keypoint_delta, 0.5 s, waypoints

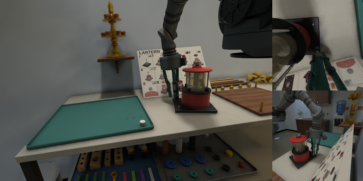R 179 246 661, 10 99 -6, -86 6 -50, 26. Base. Camera 286, -2 30 95, 100 7 0

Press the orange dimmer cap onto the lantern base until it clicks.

R500509500494501496507500504 B500500500
